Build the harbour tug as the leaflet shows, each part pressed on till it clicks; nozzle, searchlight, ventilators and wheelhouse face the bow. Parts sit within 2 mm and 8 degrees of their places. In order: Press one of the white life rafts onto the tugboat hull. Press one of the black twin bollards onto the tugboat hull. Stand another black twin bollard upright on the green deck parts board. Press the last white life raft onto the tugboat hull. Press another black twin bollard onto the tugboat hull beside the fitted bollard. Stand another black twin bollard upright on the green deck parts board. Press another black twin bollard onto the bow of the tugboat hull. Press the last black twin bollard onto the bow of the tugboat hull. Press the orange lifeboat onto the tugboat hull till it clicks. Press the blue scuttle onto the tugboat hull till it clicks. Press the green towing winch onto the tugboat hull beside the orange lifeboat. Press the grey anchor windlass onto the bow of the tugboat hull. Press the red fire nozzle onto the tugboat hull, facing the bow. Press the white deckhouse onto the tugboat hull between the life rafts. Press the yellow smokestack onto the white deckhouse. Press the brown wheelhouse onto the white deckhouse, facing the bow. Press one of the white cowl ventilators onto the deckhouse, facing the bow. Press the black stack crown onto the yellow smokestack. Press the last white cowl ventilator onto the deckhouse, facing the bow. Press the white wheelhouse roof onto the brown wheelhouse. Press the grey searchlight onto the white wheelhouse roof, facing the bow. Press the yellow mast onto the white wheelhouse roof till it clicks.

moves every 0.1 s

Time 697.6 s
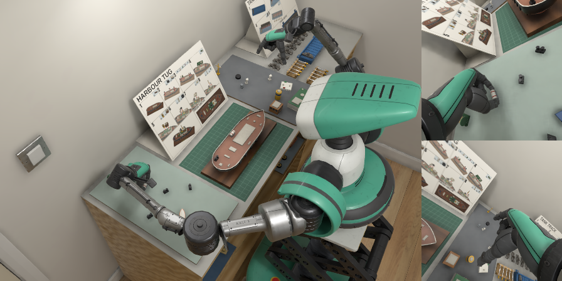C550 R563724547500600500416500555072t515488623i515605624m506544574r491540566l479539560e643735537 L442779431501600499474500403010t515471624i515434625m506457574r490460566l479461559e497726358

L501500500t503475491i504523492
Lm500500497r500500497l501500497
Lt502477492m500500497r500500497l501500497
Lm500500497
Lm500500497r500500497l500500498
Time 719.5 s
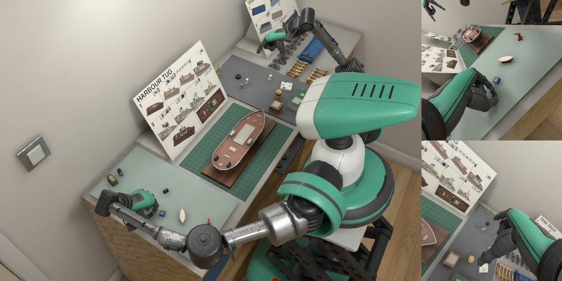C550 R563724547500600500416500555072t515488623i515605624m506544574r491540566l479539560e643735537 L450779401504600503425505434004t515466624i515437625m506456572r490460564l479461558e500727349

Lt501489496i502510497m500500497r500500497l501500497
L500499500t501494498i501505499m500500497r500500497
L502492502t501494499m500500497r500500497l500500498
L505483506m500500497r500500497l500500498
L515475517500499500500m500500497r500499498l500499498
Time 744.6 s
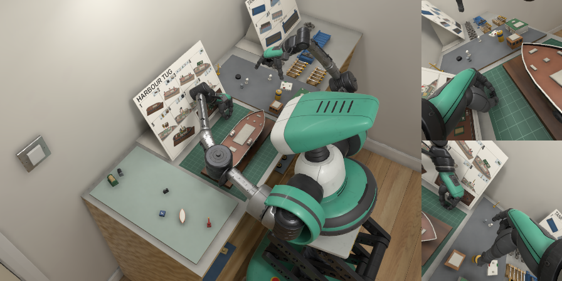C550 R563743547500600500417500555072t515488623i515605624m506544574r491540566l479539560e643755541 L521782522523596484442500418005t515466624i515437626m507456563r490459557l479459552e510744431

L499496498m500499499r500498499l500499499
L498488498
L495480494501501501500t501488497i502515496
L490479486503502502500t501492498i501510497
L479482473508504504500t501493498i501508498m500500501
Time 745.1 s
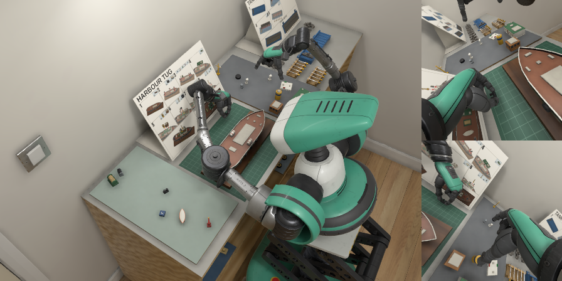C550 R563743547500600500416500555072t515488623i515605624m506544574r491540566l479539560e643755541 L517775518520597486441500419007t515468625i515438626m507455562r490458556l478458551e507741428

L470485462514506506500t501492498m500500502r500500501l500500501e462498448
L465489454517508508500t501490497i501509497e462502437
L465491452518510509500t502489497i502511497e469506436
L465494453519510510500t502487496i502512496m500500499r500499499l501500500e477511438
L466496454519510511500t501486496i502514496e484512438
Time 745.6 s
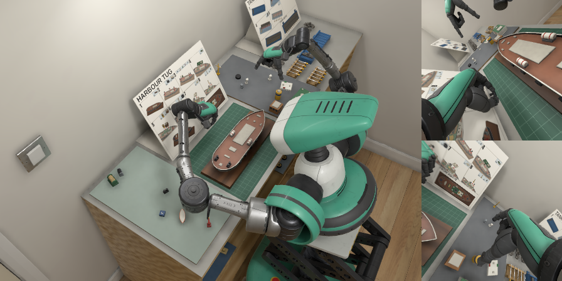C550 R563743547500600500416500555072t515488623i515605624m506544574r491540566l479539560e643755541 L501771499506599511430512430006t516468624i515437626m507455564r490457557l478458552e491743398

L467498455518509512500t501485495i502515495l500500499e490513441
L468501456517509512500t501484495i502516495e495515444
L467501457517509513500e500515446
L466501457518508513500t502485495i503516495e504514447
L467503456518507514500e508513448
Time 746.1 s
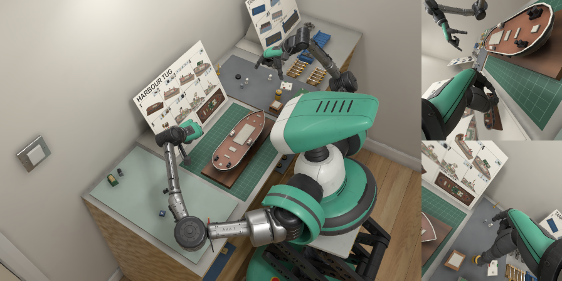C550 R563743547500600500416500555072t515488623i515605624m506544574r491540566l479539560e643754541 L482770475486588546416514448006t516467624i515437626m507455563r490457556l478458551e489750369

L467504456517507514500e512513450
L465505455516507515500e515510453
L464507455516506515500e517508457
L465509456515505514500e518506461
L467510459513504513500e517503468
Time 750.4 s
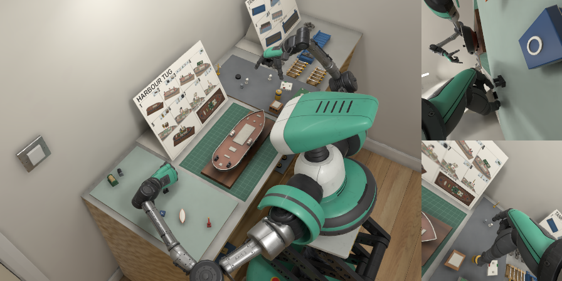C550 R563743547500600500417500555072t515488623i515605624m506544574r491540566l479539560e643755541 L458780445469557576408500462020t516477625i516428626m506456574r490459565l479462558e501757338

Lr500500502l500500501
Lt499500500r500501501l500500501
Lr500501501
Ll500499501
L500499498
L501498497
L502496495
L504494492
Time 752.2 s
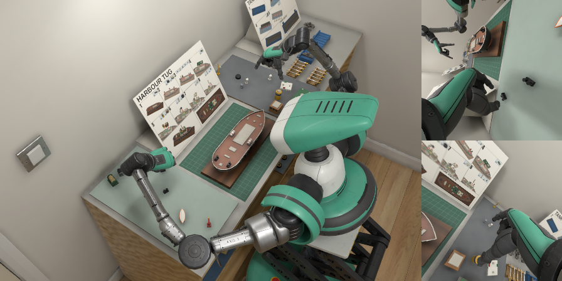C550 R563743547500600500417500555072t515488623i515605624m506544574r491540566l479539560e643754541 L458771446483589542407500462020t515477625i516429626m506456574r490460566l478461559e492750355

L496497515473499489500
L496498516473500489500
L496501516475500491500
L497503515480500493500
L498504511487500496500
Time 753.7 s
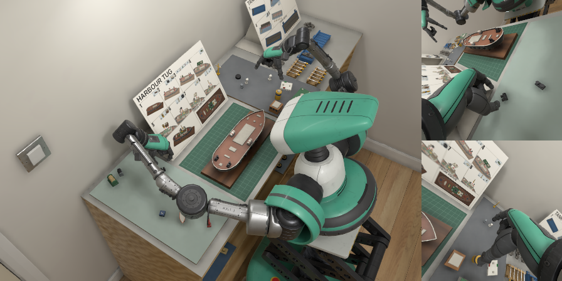C550 R563743547500600500417500555072t515488623i515605624m506544574r491540566l479539560e643754541 L457772453500600499408500462020t515477625i516429626m506456574r490460566l478461559e489741391

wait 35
L501497496501501501500t500498500i499501500
L501496491504501502500t501494499i500506499m500500499r500500499
L502497487510503505500t500499500i499503500m500500501r499500500
L503499486516505507500i500501500
L503501487516505507500t500502500m500500501e499508458
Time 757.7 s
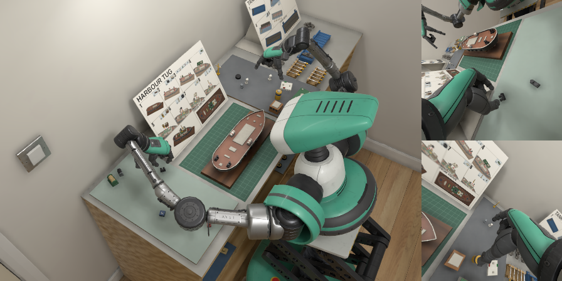C550 R563743547500600500417500555072t515488623i515605624m506544574r491540566l479539560e643754541 L457771450494599512406498466016t515475624i515431626m506456574r490460566l478461559e488744379

L502503489511503505500
L501503494506501503500r501500500
L501501498
hold
hold
hold
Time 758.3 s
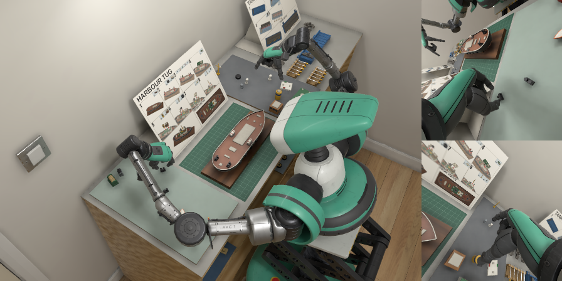C550 R563743547500600500417500555072t515488623i515605624m506544574r491540566l479539560e643754541 L458772447489597523405497468017t515475624i515431626m506456575r490460566l478461559e489746370

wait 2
L500506501
L499511503
L499514503
L499513503500501499500
L499512503
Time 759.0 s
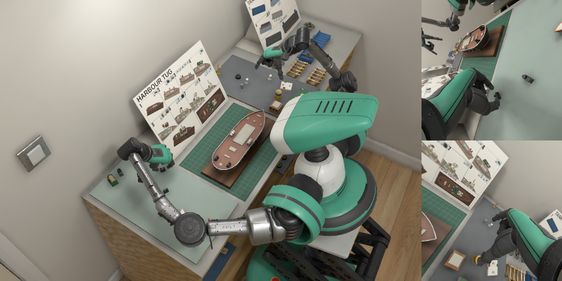C550 R563743547500600500417500555072t515488623i515605624m506544574r491540566l479539560e643754541 L457776448489597523405497468017t515475624i515431626m506456575r490460566l478461559e489748371

L499510503500500500500
L499507502
L500504501
L500502500
hold
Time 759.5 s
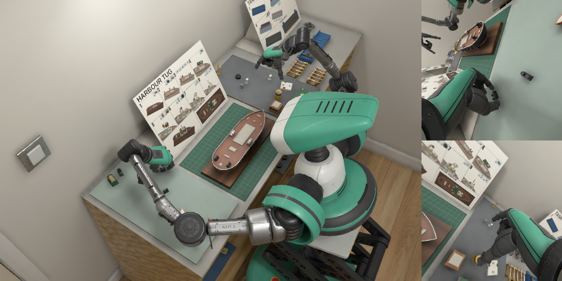C550 R563743547500600500417500555072t515488623i515605624m506544574r491540566l479539560e643754541 L457780449490597523405498468017t515475624i515431625m506456575r490460566l478461559e489749372

hold
Lt500497500i500504500
Lt500496500i500505500
Lt500496500
Lt500496500i500506500
Lt500496500i501507499
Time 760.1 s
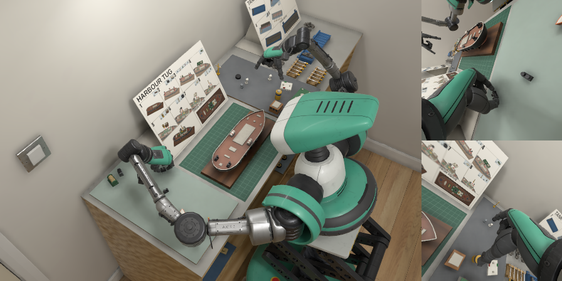C550 R563743547500600500417500555072t515488623i515605624m506544574r491540566l479539560e643754541 L457780449490597523405498468010t515470624i515434626m506456575r490460566l478461559e489749372

hold
Lt500497500i501508499
Lt500500499i500503499
Lt500495499i501508498m500500498r500500499l501500499
Lt501489497i502513496m500500497r500500497l501500497
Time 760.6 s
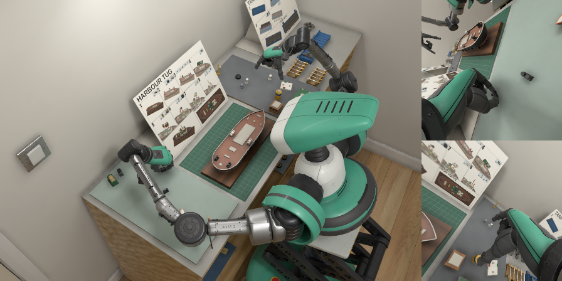C550 R563743547500600500417500555072t515488623i515605624m506544574r491540566l479539560e643755541 L457780449490597523405498468008t515469624i515436626m506456574r490460566l479461559e489749372

Lt501486496i502515495m500500497
Lm500500497r500500497
Lt501487496m500500497r500500497l500500498
Lm500500497l501500498
Lm500500497r500500497l501499498
Lm500500497r499500497l500499498
hold
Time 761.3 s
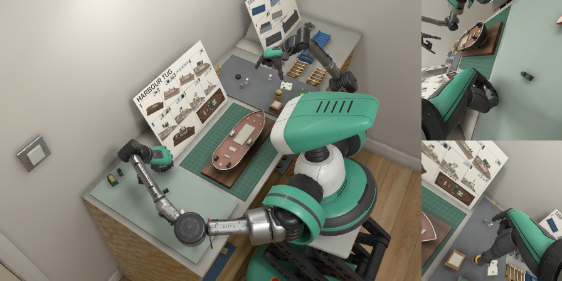C550 R563743547500600500417500555072t515488623i515605624m506544574r491540566l479539560e643754541 L457780449490597523405498468006t515467624i515438625m506456568r491460560l479460554e489749372

Lm500500497r500499497l500500498
hold
Lm500500497l500499498
hold
Lm500499498r499499499
L499496500
L499488500
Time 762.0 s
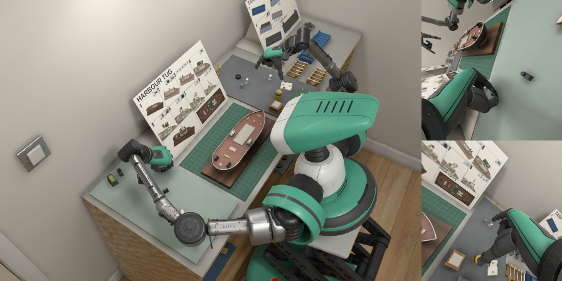C550 R563743547500600500417500555072t515488623i515605624m506544574r491540566l479539560e643755541 L457780449490597523405498468006t515467624i515438625m507455563r490459556l478459551e488749372

L499480499500498500500t501489497i502512497r500498499l500499500
L498479496500494500500t500493498i501508498
L496483494500488500500t501495499i501506499m500500501r500499500
L495489494500482500500r500500501l501501501e502494481
L495493493500478500500m500501502r500501502
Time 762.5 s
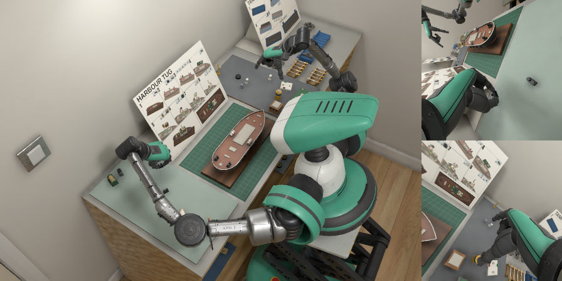C550 R563743547500600500417500555072t515488623i515605624m506544574r491540566l479539560e643755541 L455771448486597521411498454007t515468624i515437626m507455563r490457556l478458551e489746369

L495495493500476501500i501507498
L495495493500476501500
L495496493500476500500
L494498493501476500500
L494499493501476500500
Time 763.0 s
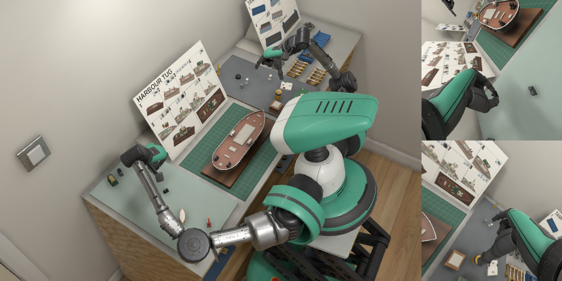C550 R563743547500600500417500555072t515488623i515605624m506544574r491540566l479539560e643755541 L452769444479597513438497421007t516469624i515438626m507456564r490458558l479459552e491746357

L495500493500476500500
L495500493500476500500
L495501493500477500500e507496483
L494502494500477500500e507495485
L494502494500476501500
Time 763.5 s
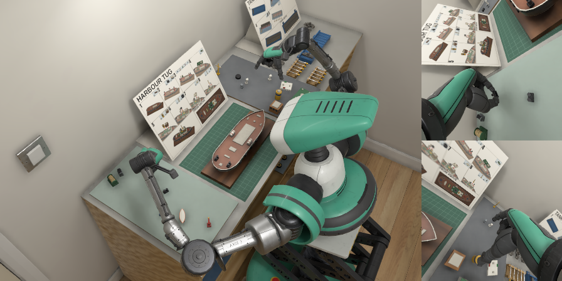C550 R563743547500600500416500555072t515488623i515605624m506544574r491540566l479539560e643754541 L449770440475597503476497403007t516469624i515438626m507456564r490458558l479459552e495745348

L494502494500476501500
L495504494501476500500
L494505494501477500500t500493498l500500501
L495507494500477500500i501506498
L495508495500479500500
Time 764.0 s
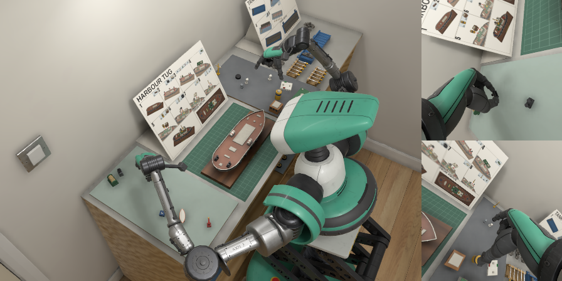C550 R563743547500600500416500555072t515488623i515605624m506544574r491540566l479539560e643754541 L446772436476597493518497402007t515468624i515437625m507456564r490458558l478459553e497744343

L497512497500484500500i501507498
L498516498i501506498
L500513499
hold
hold
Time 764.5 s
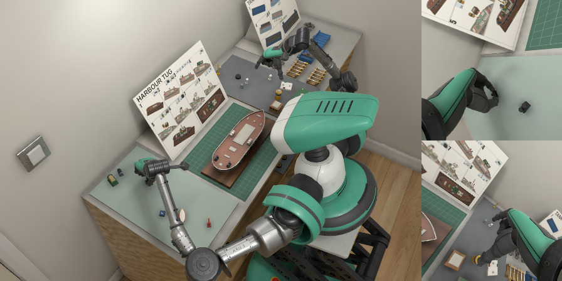C550 R563743547500600500417500555072t515488623i515605624m506544574r491540566l479539560e643754541 L445778435477597489532497405007t515468624i516437625m507456565r490458558l478459553e498746342

hold
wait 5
L500500500
L500502500
L500503500
L500503500
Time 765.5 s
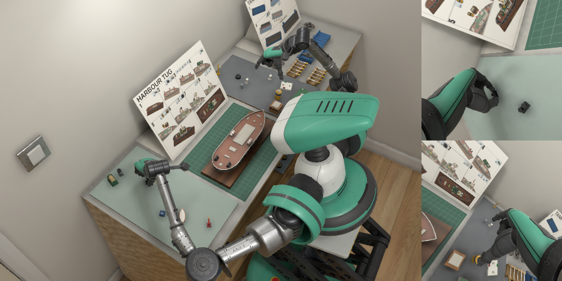C550 R563743547500600500417500555072t515488623i515605624m506544574r491540566l479539560e643754541 L445779435477597490532497405007t515468624i516437625m507456565r490458558l478459553e498746342

L500502499
L500502499
L501502500
Lt502494498i500506499
hold
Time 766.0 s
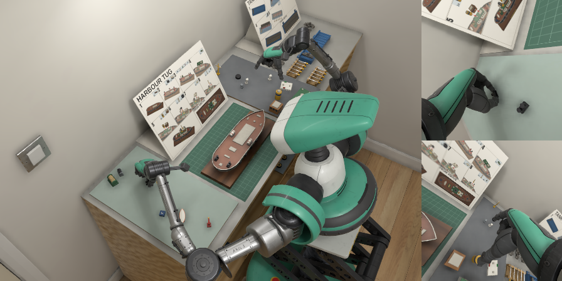C550 R563743547500600500417500555072t515488623i515605624m506544574r491540566l479539560e643754541 L445780435477597489532497405006t516468624i515437625m507456565r490458558l478459553e498746342

hold
Lt500497499i501504499
Lt499500500i500501500
Lt499501500i500499499
Lt499501500i500498500
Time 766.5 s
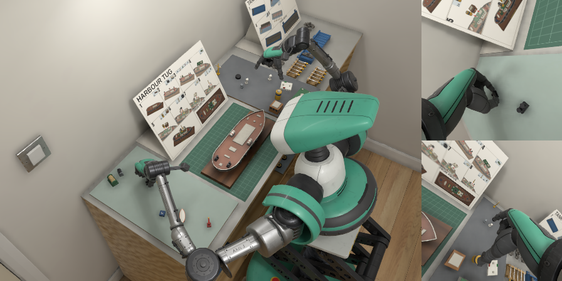C550 R563743547500600500417500555072t515488623i515605624m506544574r491540566l479539560e643754541 L445780435477597489532497405008t516469624i515436625m507456565r490458558l478459553e498746342

Lt500502500i500497500
Lt500503500i500497500
Lt500504500i500496500
hold
Lt500502500i500499500m500501504r500501503l500500502
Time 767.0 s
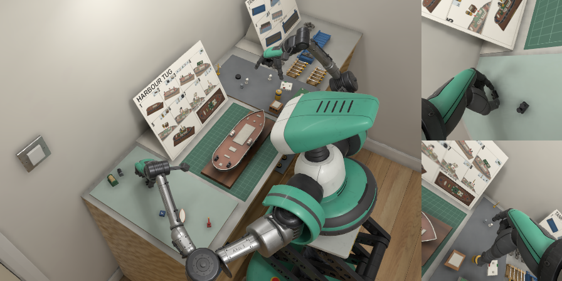C550 R563743547500600500417500555072t515488623i515605624m506544574r491540566l479539560e643754541 L445780435477597489532497405015t515473624i515431625m507456565r490458558l478459553e498746342

Lm500501505r500501504
Lt500501500m500500504r500501503
Ll500500501
L499498499501500496500r500500501l500501501
L497495499504500487500
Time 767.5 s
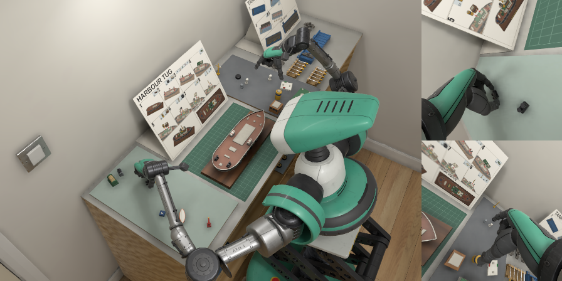C550 R563743547500600500417500555072t515488623i515605624m506544574r491540566l479539560e643754541 L445780435481598490532497405015t515474624i515431625m507457569r490459562l478460555e498746342

L495493498507499479500m500500501r500500501l500500501
L494493498509499475500m500500502r500500502l500500502
L493494498509500474500t500501500m500501503e493500514
L492494497509500474500m500500502r500500502
L491496497509500475500m500500502r500500502l501500501
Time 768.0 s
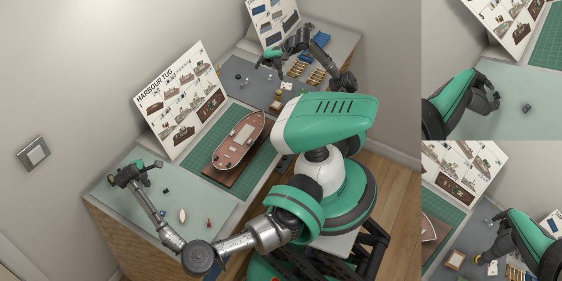C550 R563743547500600500417500555072t515488623i515605624m506544574r491540566l479539560e643755541 L443776435525597506531498405016t515475624i515431625m507457572r490459564l478460558e494747349

L491499497509499475500m500500502
L490502497508499474500m499500502
L491503497508500474500l500501501
L493504498507500479500m500499501
L496503498504500489500
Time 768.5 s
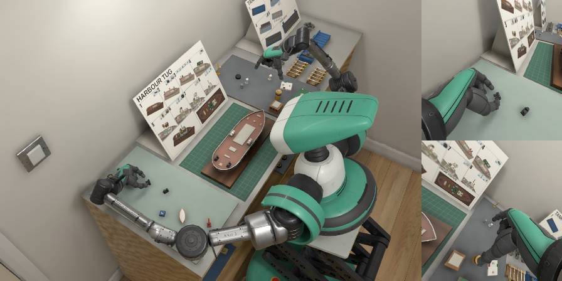C550 R563743547500600500417500555072t515488623i515605624m506544574r491540566l479539560e643754541 L440776434561577519531499405016t515475624i515431625m506457574r490459565l478461559e490751362

L499500499l500500501
L501499500500500500500
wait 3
L500500499
hold
hold
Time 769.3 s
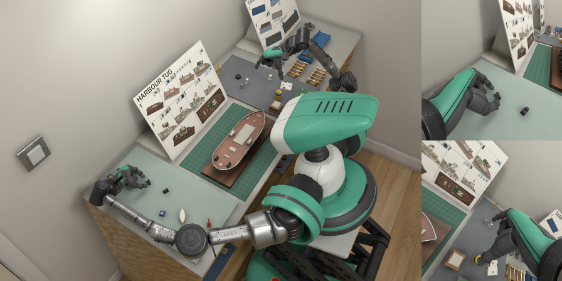C550 R563743547500600500417500555072t515488623i515605624m506544574r491540566l479539560e643754541 L440776434561577519531499405016t515475624i515431625m507456574r490459565l478461560e490751363

L501500500500498499500
L503500500500497499500
L505502501
L506505501500499500500
L507507502500499500500
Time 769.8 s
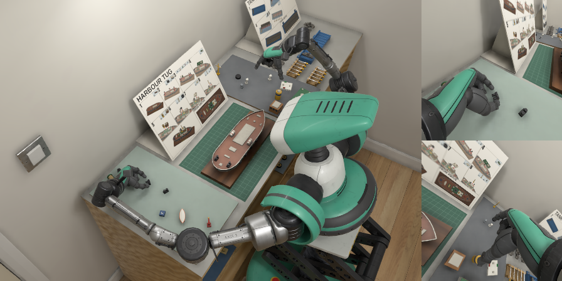C550 R563743547500600500417500555072t515488623i515605624m506544574r491540566l479539560e643754541 L442778434561576521533499406016t515475624i515431625m507456574r490459565l478461560e491752360

L507507502
L505505502
L503503501
hold
hold
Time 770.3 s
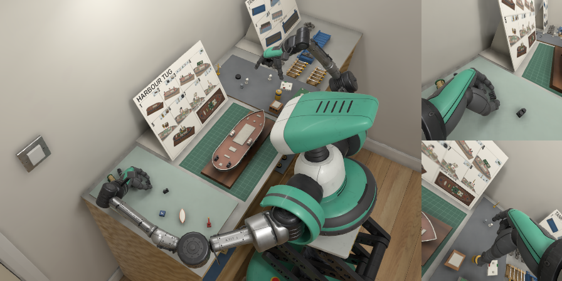C550 R563743547500600500417500555072t515488623i515605624m506544574r491540566l479539560e643754541 L444780435561576521534499406016t515475624i515431625m507456574r490459565l478461560e492753358

hold
Lt500497500i500504500
hold
Lt500497501i500505500
Lt500497501i500505500
Lt500497500i500505500
Lt499495500i500506500
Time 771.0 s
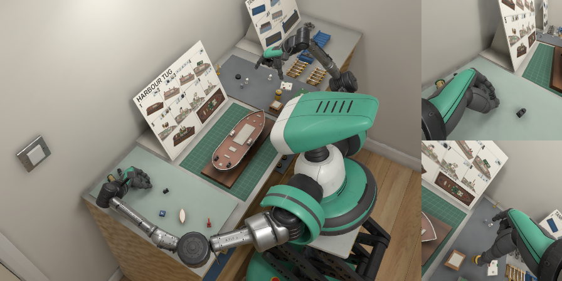C550 R563743547500600500417500555072t515488623i515605624m506544574r491540566l479539560e643754541 L444780435561576521534499406009t516471625i516437626m507456574r490459565l478461560e492753358

Lt499494500i500506500
Lt500497499i500505498
Lt501491497i502510496m500500498r500500499l501500498
Lt502486495i503514494m500500497r500500497
Lt501489497i502510497m500500497l501500497
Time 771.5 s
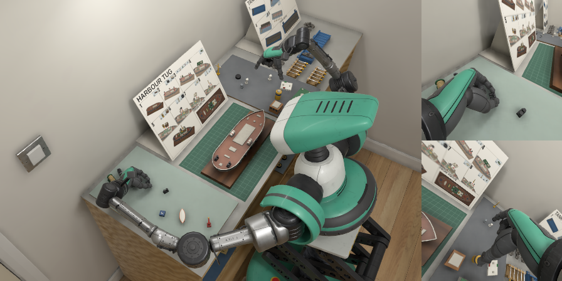C550 R563743547500600500417500555072t515488623i515605624m506544574r491540566l479539560e643754541 L444780435561576521534499406007t516470624i516440625m507456573r490459564l479461558e492753358

Lt500493498i500505499m500500497r500500497
Lm500500497r500500497l500500498
Lm500500497l500500498
Lm500500497r500500497l500500498
hold
Lm500500497r500499498l500499498
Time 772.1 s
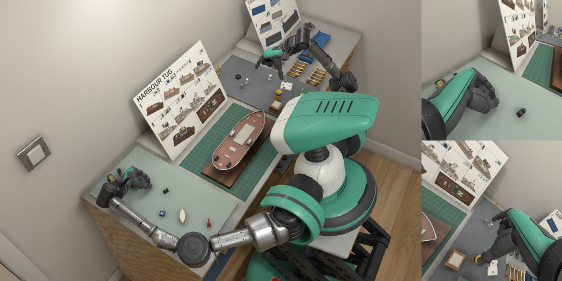C550 R563743547500600500417500555072t515488623i515605624m506544574r491540566l479539560e643754541 L444780435561576521534499406007t515470624i515439626m507456567r490459559l479460554e492753358

hold
hold
L500493500
L500487500500500501500
L501485501498500506500
L502489500496500512500e503489488
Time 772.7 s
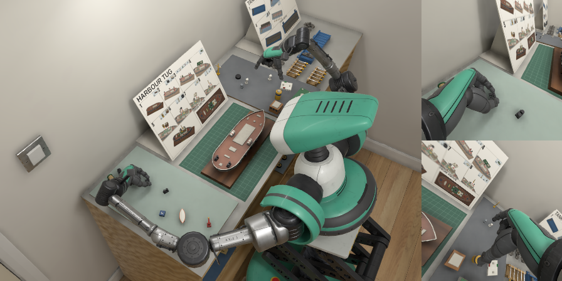C550 R563743547500600500417500555072t515488623i515605624m506544574r491540566l479539560e643754541 L444777435559578521534499406007t515470624i515439626m507456566r490459558l479459553e492752357

L504491500494501518500
L504493499493501521500
L505495499492501523500
L505496498492500524500
L506497499492500524500
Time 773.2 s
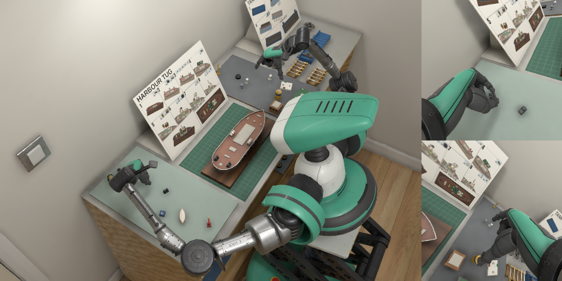C550 R563743547500600500417500555072t515488623i515605624m506544574r491540566l479539560e643754541 L445774434527596509533499406007t515469624i515439626m507456566r490459558l479459553e495747348

L506497499492501524500
L506498499492501524500i501507498
L506499498492501524500r499499499
L506500498492501524500t501492498i502509497m500499499l500499499
L506500498492501524500t501490498i502510497m500499498r499499498
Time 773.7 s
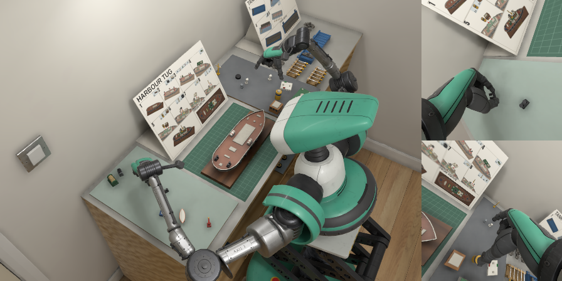C550 R563743547500600500417500555072t515488623i515605624m506544574r491540566l479539560e643754541 L446774433489599495533499406007t515470624i515439626m507456566r490458558l478459553e499745341

L506501499492501523500t501489497i502511496l500499499
L506502498492501523500t501487496i501512496m500500498l500500499
L506502498493501523500t502485495i502513495r500499499
L506502498493501522500e504497495
L506503497494501518500t501486496e504499494
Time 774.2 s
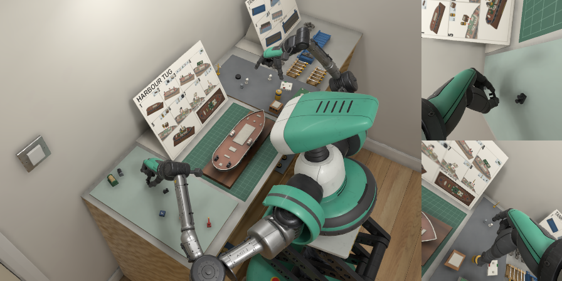C550 R563743547500600500417500555072t515488623i515605624m506544574r491540566l479539560e643754541 L447775432447583482532499405007t516469624i516439625m507455563r490457556l478459551e501745337

L505504496495500514500
L503510497497500508500t501489497i501512496
L501512499t500493498i500508498
L500509499t500495499i500506499m500500501
Lt501494499r500501501l501500501
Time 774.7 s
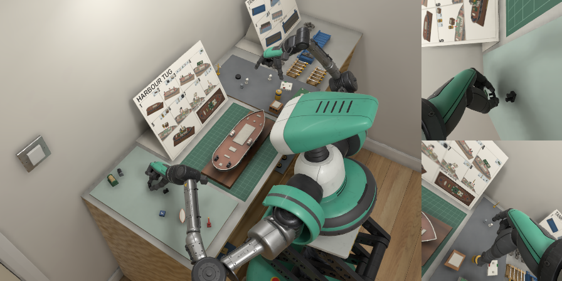C550 R563743547500600500417500555072t515488623i515605624m506544574r491540566l479539560e643754541 L448778430437574478532499405007t515469624i515438626m507455563r490457556l478459551e502746335

L500500500i501507498m500500502
hold
hold
hold
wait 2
L501502500
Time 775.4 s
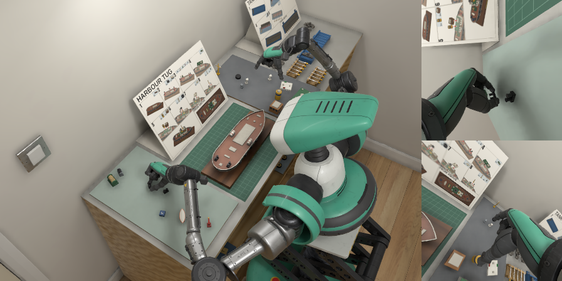C550 R563743547500600500417500555072t515488623i515605624m506544574r491540566l479539560e643754541 L448778430437574478532499405008t516470625i515439625m507455565r490458557l478459552e502746335

L501504500
L500505499
L500504499
L500503500
L500502500
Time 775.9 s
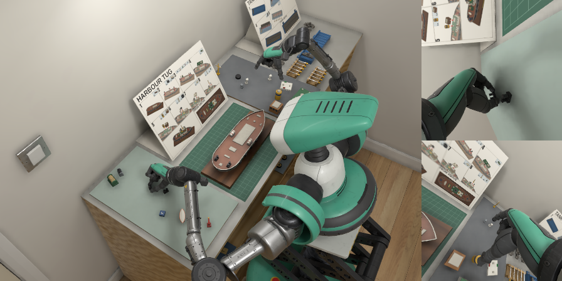C550 R563743547500600500417500555072t515488623i515605624m506544574r491540566l479539560e643754541 L448781430437574478532499405008t516470625i515439625m507455565r490458557l478459552e502747335

L500501500
hold
Li501506498r500500501
Lt501492498
Lt501493498
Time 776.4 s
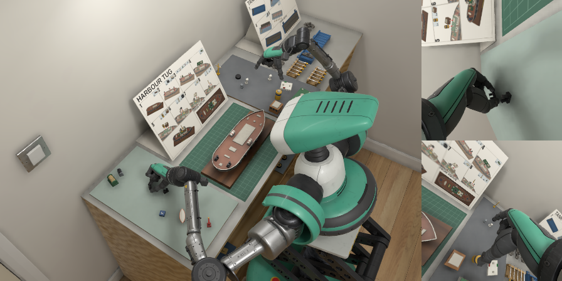C550 R563743547500600500417500555072t515488623i515605624m506544574r491540566l479539560e643754541 L448781430437574478532499405008t515470625i515439625m507455565r490458558l478459552e502747335

Lt500497499i500502499r500500499
Lt500501500i500499500r500500499
Lt500502500
Li500498500
Lt501502500i500497500
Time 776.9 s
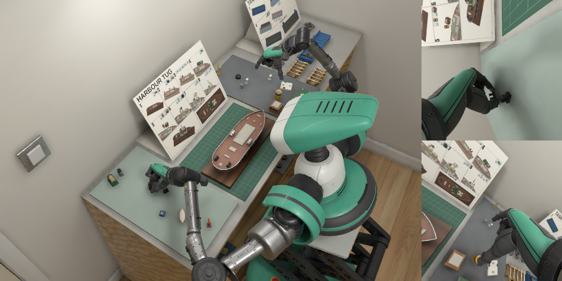C550 R563743547500600500417500555072t515488623i515605624m506544574r491540566l479539560e643754541 L448781430437574478532499405010t515472624i515438625m507455565r490458557l478459552e502747335

Lt501505500i500493500m500500501r500500501l500500501
Lt501508500i500490501m500499503r500501504l500502503
Lt500508500i499490501m499501506
Lt500506500i499492501m499502507l500501502
Lt500502500i500494500r500500502l500500502
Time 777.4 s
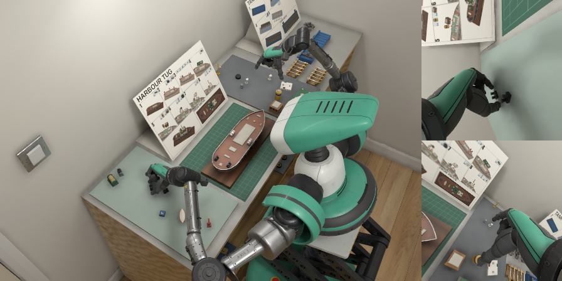C550 R563743547500600500417500555072t515488623i515605624m506544574r491540566l479539560e643754541 L448781430437574478532499405022t515479624i515429625m506456569r490459561l478461555e502747335

Lt500498500i500496500m500500503r500500502
Li500499500m500500502r500501505l501501504
Lt501492499i501507499m500500501r500501503l501500502
Lt501488498i501514498m500500497r500500499l501500499
Lt501490498i501512498m500500497
